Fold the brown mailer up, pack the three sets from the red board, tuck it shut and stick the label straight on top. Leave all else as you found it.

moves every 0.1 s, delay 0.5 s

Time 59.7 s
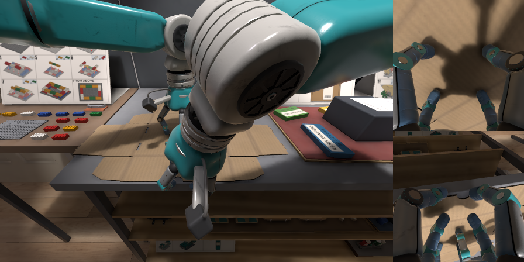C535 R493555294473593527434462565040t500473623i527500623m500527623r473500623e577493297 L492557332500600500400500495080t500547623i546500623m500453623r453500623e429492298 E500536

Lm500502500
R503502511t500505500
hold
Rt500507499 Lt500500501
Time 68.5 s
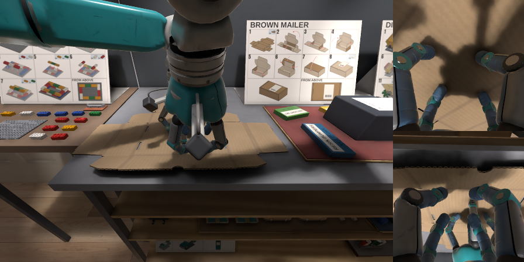C536 R499541302499597526428482567040t500473623i527500623m500526623r474500623e570477300 L492556331500600500400500494057t500537622i539500622m500467621r460500622e428491297 E500536

Li501500500
R500499499
L499498500
L496495503499496497500
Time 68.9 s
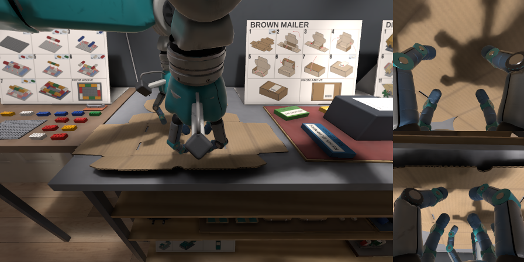C536 R499541302500597526428482567040t500473623i527500623m500526623r474500623e570477300 L490549333505600499401505489078t500546623i545500623m500454623r454500623e425489298 E500536

L491492506497492493500
L487493508496489489500
L485495509496488488500
L485496510496487488500
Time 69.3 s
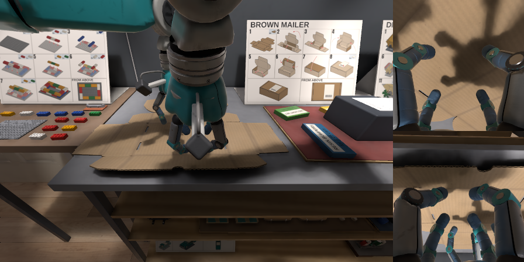C536 R499541302500597526428482567040t500473623i527500623m500526623r474500623e570477300 L490548333505600498401505489079t500546623i546500623m500454623r454500623e425489298 E500536

L485496510496486487500
L485496510496486487500
L485496510495487487500
L485496510495487488500
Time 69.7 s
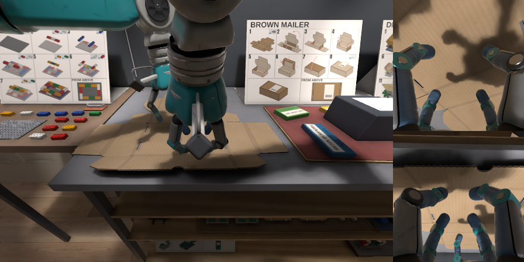C536 R499541302500597526428482567040t500473623i527500623m500526623r474500623e570477300 L486546337519598495405517474079t500546623i546500623m500454623r454500623e417491296 E500536

L484496510496486488500
L485495510496486487500
L485495509495486487500
L485496509495487488500
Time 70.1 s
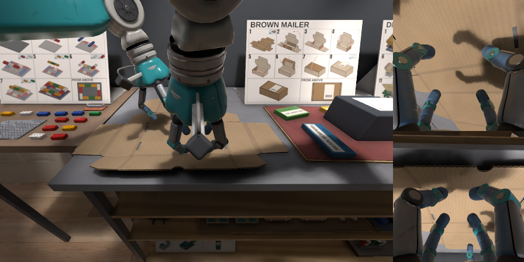C536 R499541302499597526428482567040t500473623i527500623m500526623r474500623e570477300 L480545342538592494417532454079t500546623i546500623m500454623r454500623e408495293 E500536

L485496509496487488500
L486496509496486487500
L485496509496486487500
L485496510496487488500
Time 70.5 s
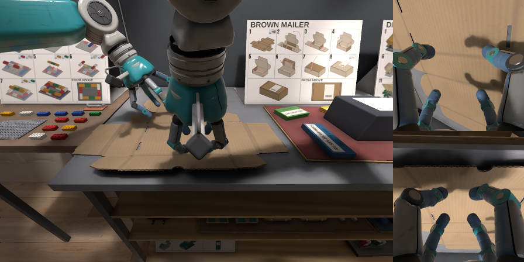C536 R499541302500597526428482567040t500473623i527500623m500526623r474500623e570477300 L474543346556583498435542436079t500546623i546500623m500454623r454500623e401499289 E500536

L486496509495487488500
L486496509495486487500
L485496509496486487500
L485496509496486488500
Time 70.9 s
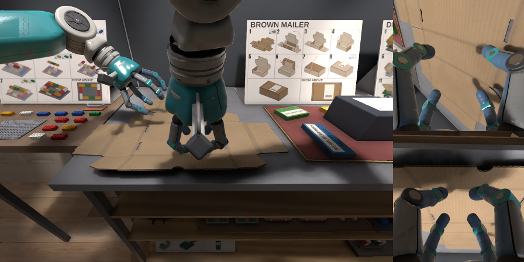C536 R499541302500597526428482567040t500473623i527500623m500526623r474500623e570477300 L468541351570571505458547422079t500546623i546500623m500454623r454500623e396503284 E500536

L486496509496487488500
L486496509496487487500e494508490
L487496508496487488500
L491497505497491492500
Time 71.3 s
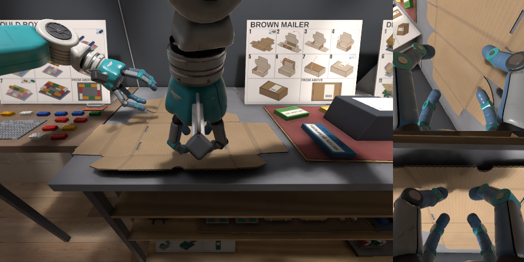C536 R499541302499597526428482567040t500473623i527500623m500526623r474500623e570477300 L463540355579560514481546414079t500546623i546500623m500454623r454500623e393507280 E500536

hold
hold
hold
hold
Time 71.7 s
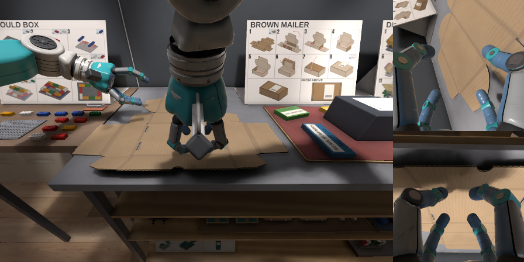C536 R499541302500597526428482567040t500473623i527500623m500526623r474500623e570477300 L456539360585545529510541409079t500546623i546500623m500454623r454500623e390512275 E500536

hold
hold
R500498498
R500498497
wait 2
R500518498 L501503501
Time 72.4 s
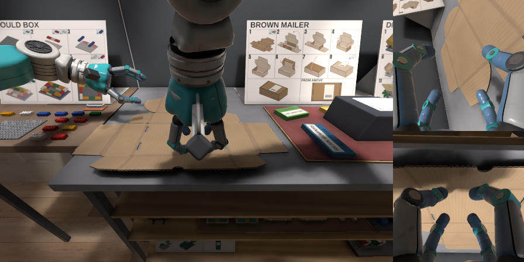C536 R499541302500597526428482567040t500473623i527500623m500526623r474500623e570477300 L455538361585542531513540409079t500546623i546500623m500454623r454500623e390512274 E500536

R500534497 L502507502
R500531498 L503509503
R501518499 L502509503
R501513498 L501509501
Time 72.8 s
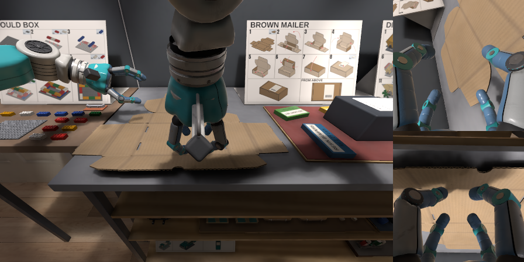C536 R499541302499597526428482567040t500473623i527500623m500526623r474500623e570477300 L455538361585542531513540409079t500546623i546500623m500454623r454500623e390512274 E500536

R500512498 L501510500
R500508498 L501510500
L501510500
Ri501500501
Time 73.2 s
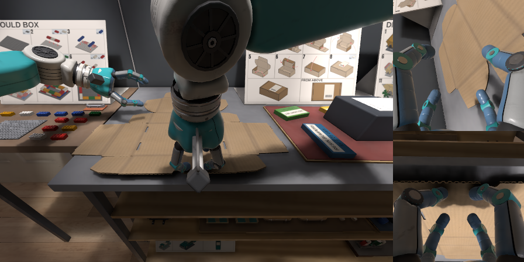C536 R499553301500597526428482567039t500473623i527500623m500526623r474500623e569484299 L456542362585542531513540409079t500546623i546500623m500454623r454500623e393514275 E500536

L501501500
Rt500498501 L508498500
L515498500
L518499501
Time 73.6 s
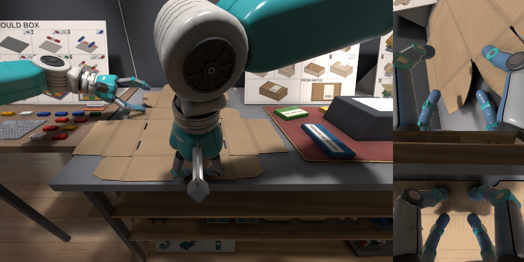C536 R499555301499597526428482567039t500474622i526500622m500526623r474500623e569486298 L457547362585542531513540409079t500546623i546500623m500454623r454500623e395515276 E500536

Rt500498502i502500502 L519499501
Rt500497502i503500502 L518499500
L517498500
L511498500
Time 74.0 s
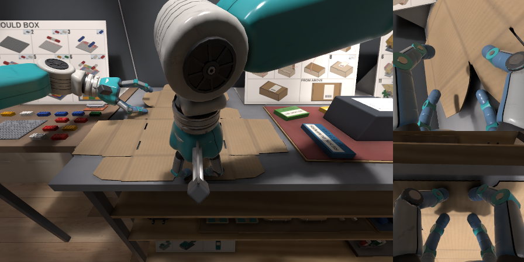C536 R499555301499597526428482567039t500474622i526500622m500526623r474500623e569486298 L460548363585542531513540409079t500546623i546500623m500454623r454500623e396516276 E500536

hold
Rt500496501i504500501 L500499500
hold
hold
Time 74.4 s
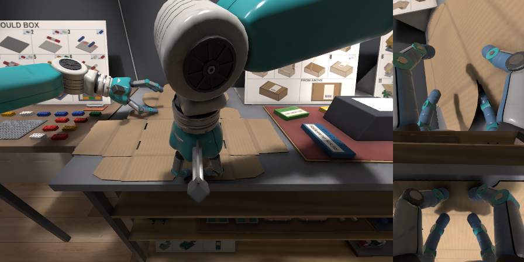C536 R499555301499597526428482567038t500474623i526500623m500526623r474500623e569486299 L467548363585542531513540409079t500546623i546500623m500454623r454500623e400517278 E500536

R500492505497500500500
R500482512494500500500t500495502i505500502
R499482525491500500500i502500501
R498491534488500500500t500501499i499500499
R497498539487500500500t500503499i497500499
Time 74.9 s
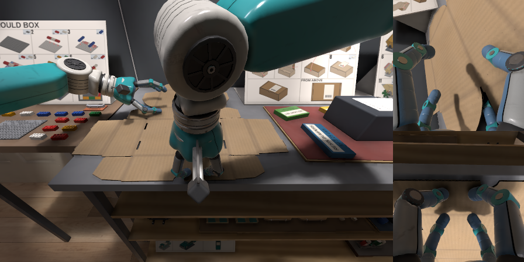C536 R499555301499597526428482567039t500474623i526500623m500526623r474500623e569486298 L468548363585542531513540409079t500546623i546500623m500454623r454500623e401517278 E500536

R497503537488500500500
R498510524492500500500
R499514511
R500513503
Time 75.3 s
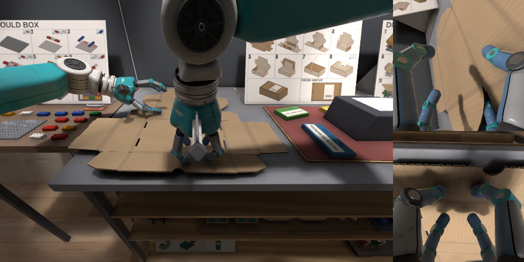C536 R498550310500599513428491569043t500470624i529500624m500526623r474500623e570483299 L469548363585542531513540409079t500546623i546500623m500454623r454500623e401517278 E500536

R500510500500500500500
R501509499
R501510499m500501501
hold
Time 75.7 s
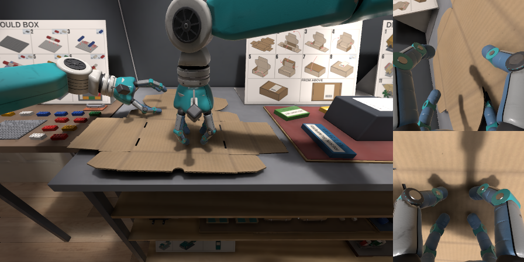C536 R497554321500600500428500569040t500473623i527500623m500526623r474500623e565486298 L468548363585542531513540409079t500546623i546500623m500454623r454500623e401517278 E500536

Rm500502501
Lr504500499
Rt500501500
Rr499500501 Lt500503500i503500500m500497500r501500500
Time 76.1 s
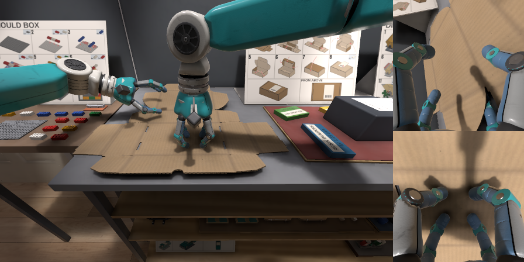C535 R497557322500600500428500569040t500473623i527500623m500526623r473500623e564488298 L468548363585542531513540409079t500546623i546500623m500454623r451500623e401517278 E500536

Ri501500501 L500498499r501500500
Rm500503502 L501497498501502500500i503500500m500497500
L500492495502506500500r502500500
L499486493503511500500
L499484491506513500500
R501510499 L499486489509514501500t500504500i503500500m500497500r502500501
Rm500504502 L499487486511514502500
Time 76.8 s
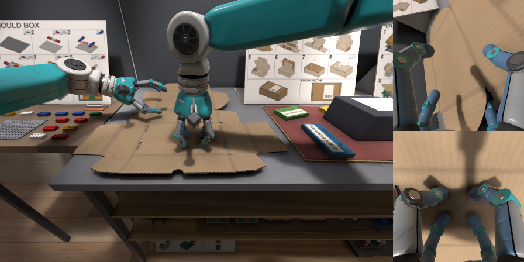C535 R497557322500600500428500569040t500473623i527500623m500526623r473500623e564488298 L469548363585542531513540409084t500549623i548500623m500452623r450500623e401517278 E500536

L500488485511514502500t500504500i504500500m500496500r504500501
L500490484512513502500t500509500i510500500m500490500r498500501
Ri501500502r499500502 L501491483512512502500e490498496
R501510499500500500500t500502500m500505502 L501494482512511503500i506500500
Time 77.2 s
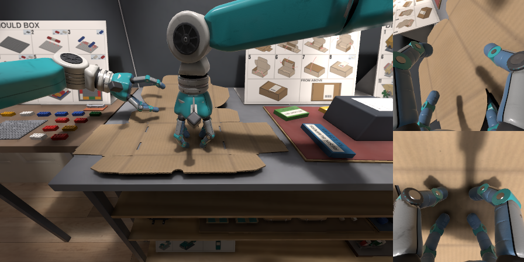C535 R497557322500600500428500569040t500473623i527500623m500526623r473500623e564488298 L468543359589540520499546411085t500549623i549500623m500451623r446500623e400515279 E500536

Re498502500 L502497481512509503500
Rm500505502 L503499480512508503500r507500502
R501510499 L503500480512508503500t500503500i503500500m500497500r506500503
Rr498500501 L503502480513508504500t500508500i509500500m500492500r501500504
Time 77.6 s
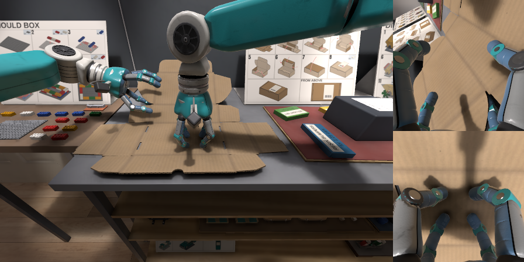C535 R497557322500600500428500569040t500473623i527500623m500526623r473500623e564488298 L468539352591540509481560423101t500558624i557500623m500443624r438500622e397514278 E500536

Rt500499500m500506502 L502504480513508505500t500504500i505500500m500496500r506500504
Ri502500502 L502504480513509506500t500509499i510500499m500490499r501500503
L500504481513511506500t500509498i510500497m500490497r500500502
Rt500499500 L498504483510513506500t500509498r501500502
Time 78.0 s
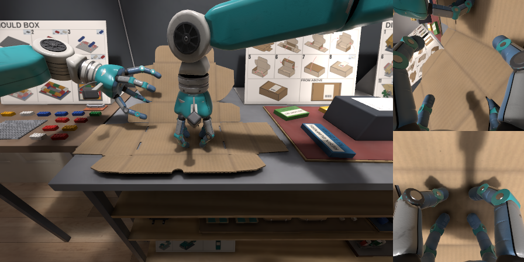C535 R497556322500600500428500569038t500474623i527500623m500526623r473500623e564486299 L468538345590543506469572438109t500561623i561500623m500439623r433500622e392515274 E500536

L496504486508515506500r506500503
Rm500507502 L494504487506516506500t500502499m500498499r510500505
L494503487506517506500i501500500r511500505
L493504487506517507500r512500505
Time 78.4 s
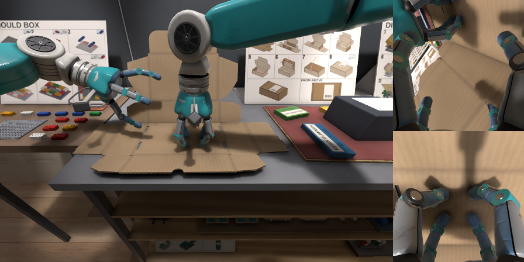C535 R497556322499600500428499569038t500474623i527500623m500526623r473500623e565486299 L468539337587549505457580458126t500571623i571500623m500429623r422500620e388516270 E500536

L494504488505515506500r513500505
L497502492503510504500r513500505
L501501496501505502500r512500505
Ri503500501m500508502 L502500498r512500505
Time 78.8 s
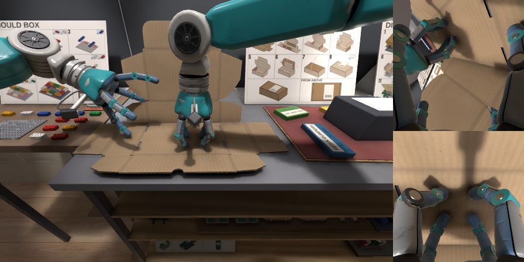C535 R497556322499600500428499569039t500473623i527500623m500526623r473500623e565487299 L465540331582557494444579478126t500577621i577500621m500424621r417500619e386514271 E500536

Lr512500505
Lt500501499i501500499m500498499
Ri503500502r497500501 L503503498
L503507498
